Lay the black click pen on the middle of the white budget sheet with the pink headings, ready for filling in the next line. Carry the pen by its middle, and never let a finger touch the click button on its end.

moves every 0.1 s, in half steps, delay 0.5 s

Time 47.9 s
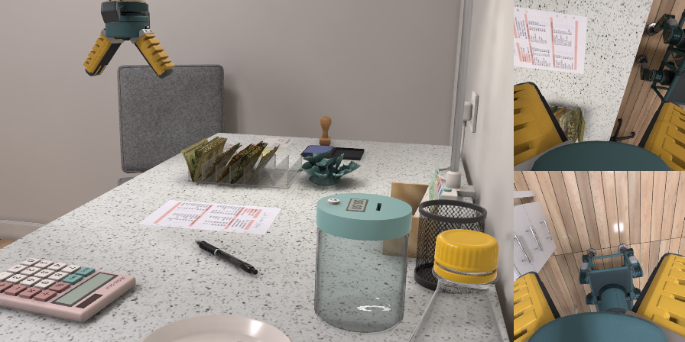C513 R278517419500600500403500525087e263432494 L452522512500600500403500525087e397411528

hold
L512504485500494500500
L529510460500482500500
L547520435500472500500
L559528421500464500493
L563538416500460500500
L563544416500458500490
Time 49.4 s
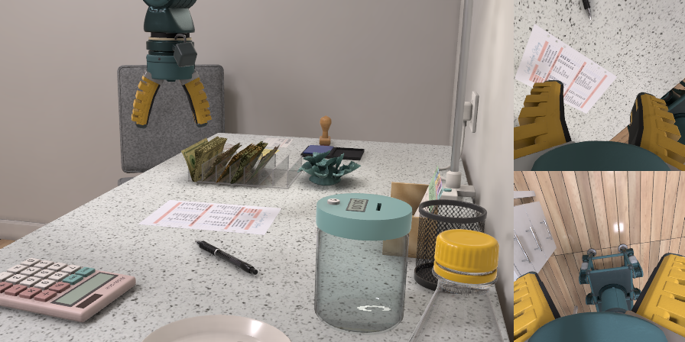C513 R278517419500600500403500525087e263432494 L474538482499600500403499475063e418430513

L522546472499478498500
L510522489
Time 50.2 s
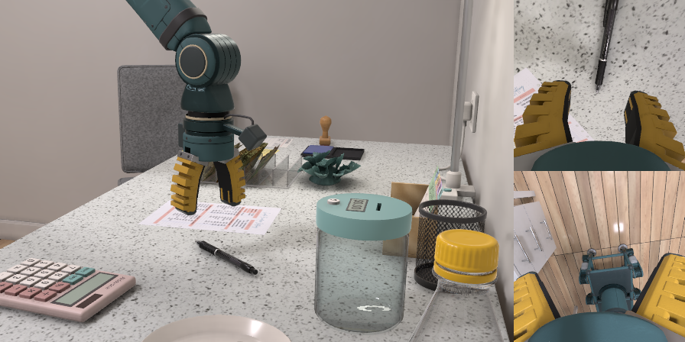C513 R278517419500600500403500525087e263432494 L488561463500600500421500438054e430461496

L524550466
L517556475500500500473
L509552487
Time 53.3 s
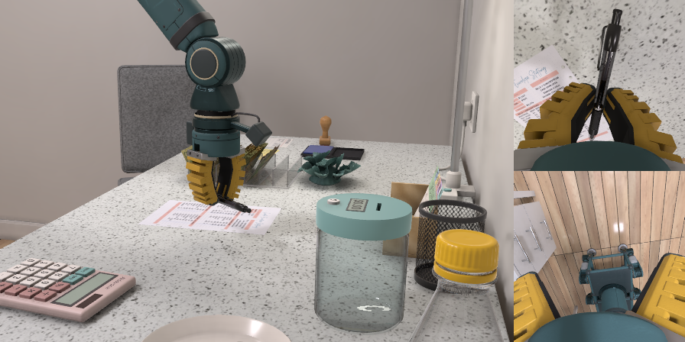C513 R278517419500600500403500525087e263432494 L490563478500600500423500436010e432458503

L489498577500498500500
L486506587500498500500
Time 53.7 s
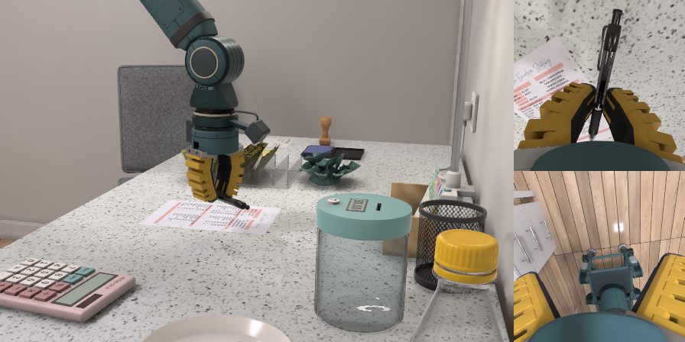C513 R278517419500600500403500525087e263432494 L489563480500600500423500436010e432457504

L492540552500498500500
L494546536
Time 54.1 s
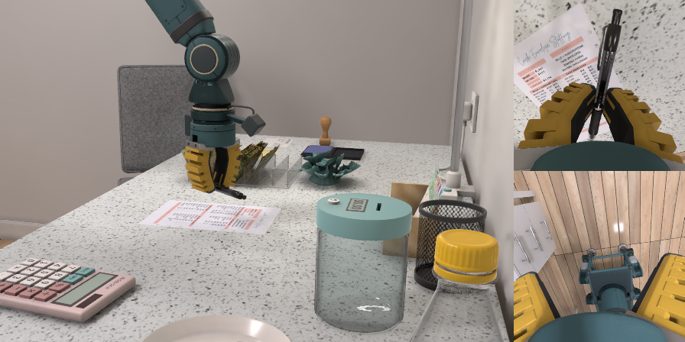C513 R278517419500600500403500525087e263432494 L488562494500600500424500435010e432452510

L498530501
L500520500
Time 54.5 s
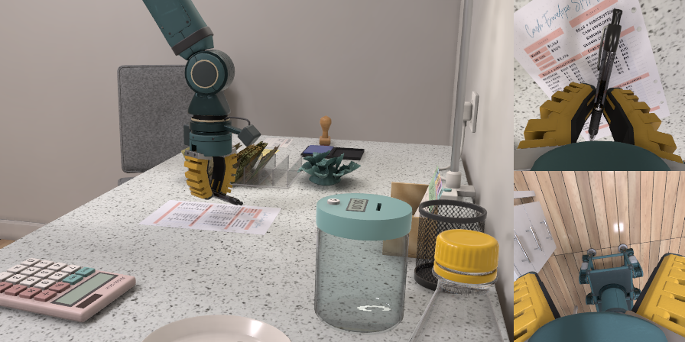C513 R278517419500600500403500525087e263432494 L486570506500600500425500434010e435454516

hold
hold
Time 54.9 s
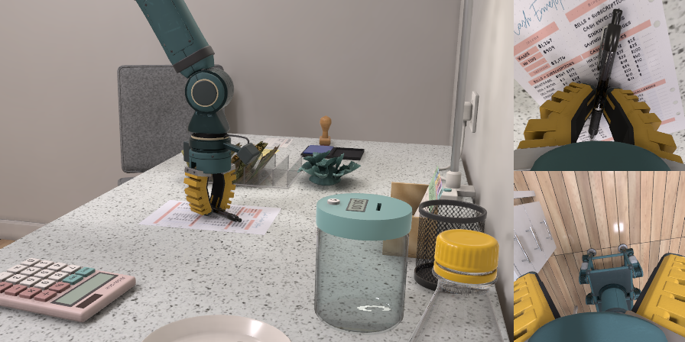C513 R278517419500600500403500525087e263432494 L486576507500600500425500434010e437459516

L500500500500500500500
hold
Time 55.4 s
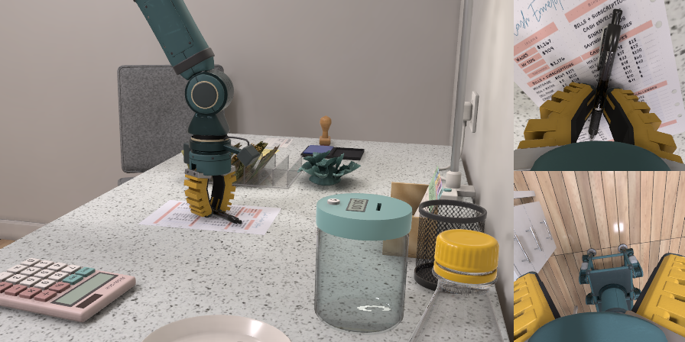C513 R278517419500600500403500525087e263432494 L486577507500600500426500433010e437459516

L495430503
L486418508500500500529
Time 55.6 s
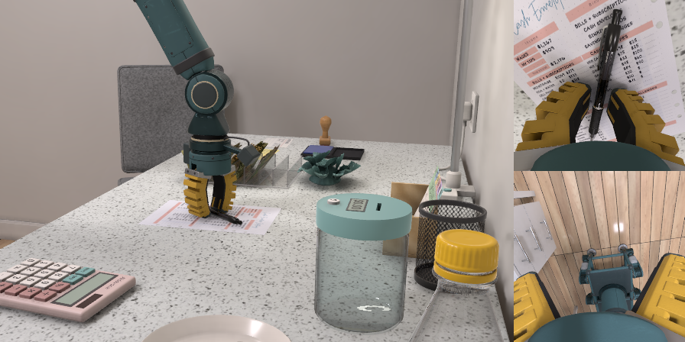C513 R278517419500600500403500525087e263432494 L486577507500600500426500433020e437459516

L475414516
L463416523500500500528
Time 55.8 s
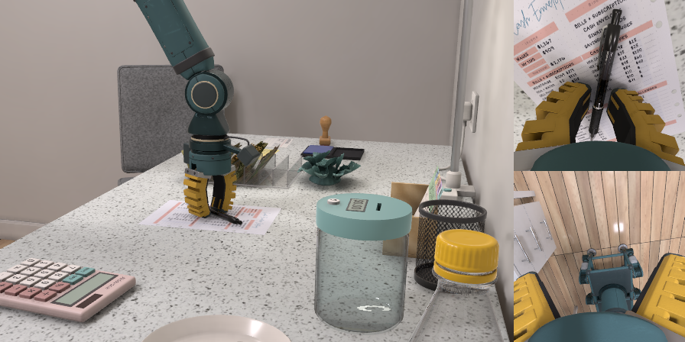C513 R278517419500600500403500525087e263432494 L486576507500600500426500433020e437459516

L451426528
L450442529
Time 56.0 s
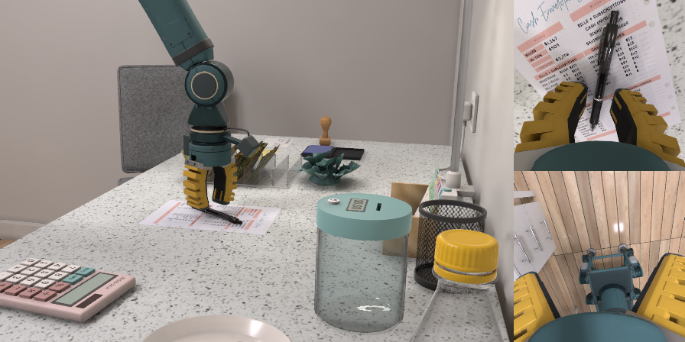C513 R278517419500600500403500525087e263432494 L486572507500600500426500433038e436455516

L455458526
L468474520
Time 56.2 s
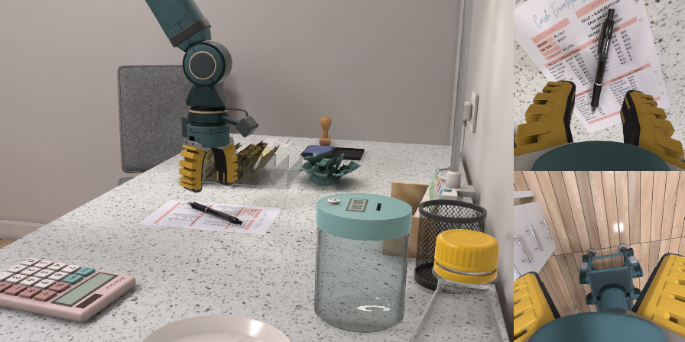C513 R278517419500600500403500525087e263432494 L485563507500600500426500433058e433448517

L485488510
hold
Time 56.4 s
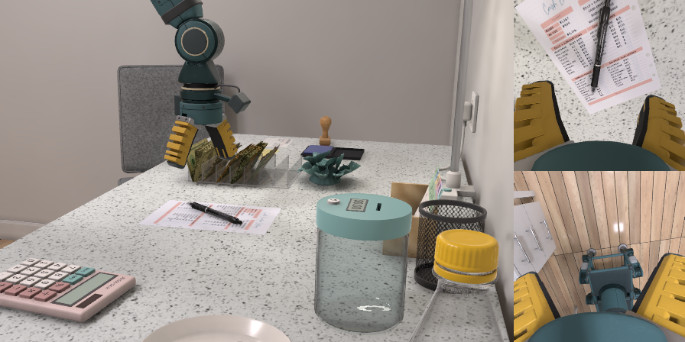C513 R278517419500600500403500525087e263432494 L481554510501600500426500433083e428440519

L500502500501500502500
hold
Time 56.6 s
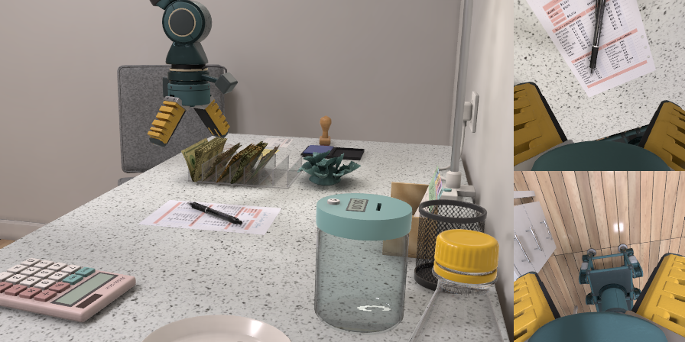C513 R278517419500600500403500525087e263432494 L476548513501600500426500433087e423433521

L500500500
hold
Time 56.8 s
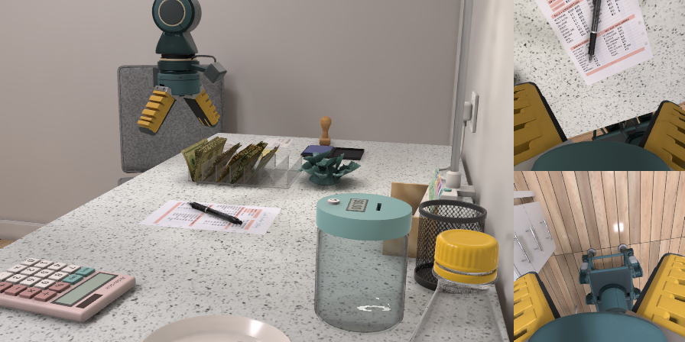C513 R278517419500600500403500525087e263432494 L472545515501600500426500433087e420429522

hold
hold
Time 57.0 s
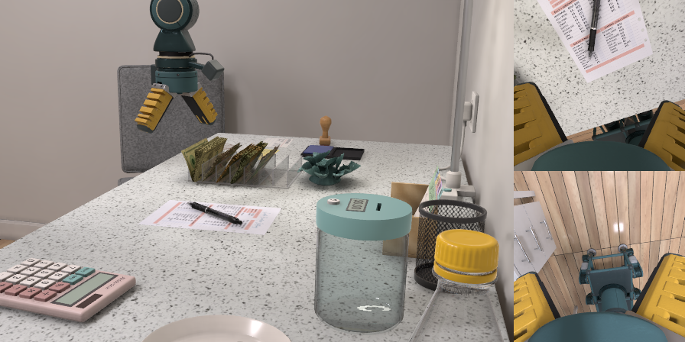C513 R278517419500600500403500525087e263432494 L472544515501600500426500433087e420429523

hold
hold
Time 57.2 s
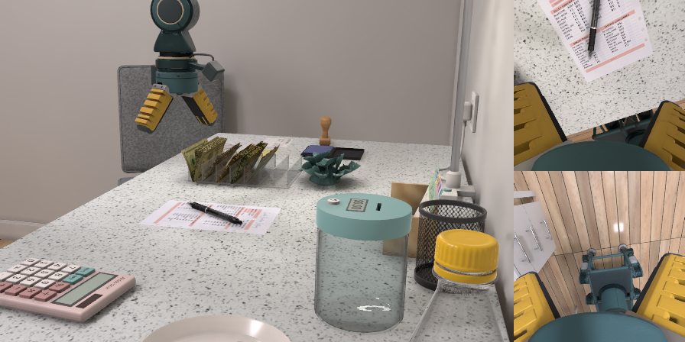C513 R278517419500600500403500525087e263432494 L471545515500600500426500433087e420429522

hold
hold
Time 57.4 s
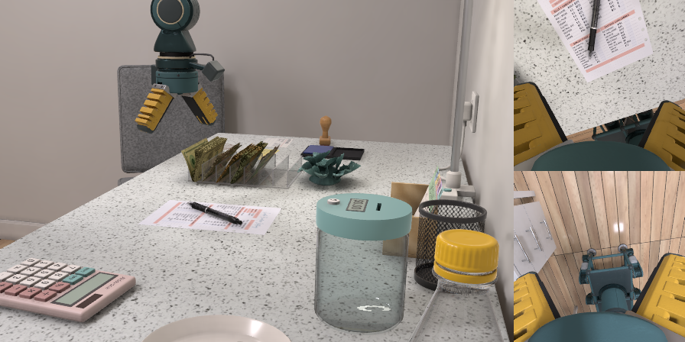C513 R278517419500600500403500525087e263432494 L471544515500600500426500433087e420429522

hold
hold
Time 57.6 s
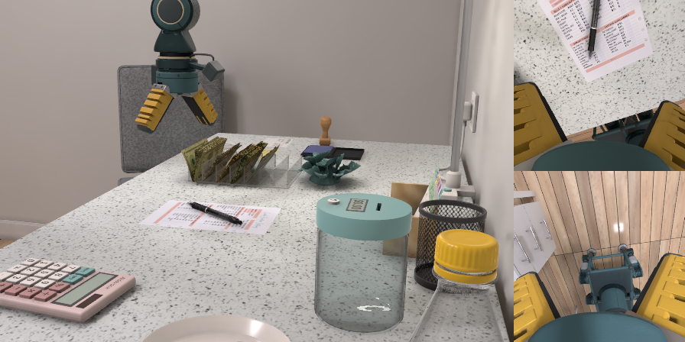C513 R278517419500600500403500525087e263432494 L471544515500600500426500433087e420429522

hold
hold
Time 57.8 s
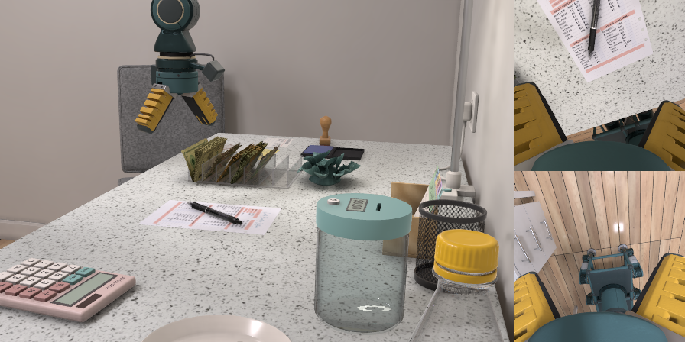C513 R278517419500600500403500525087e263432494 L471544515500600500426500433087e420429522

done
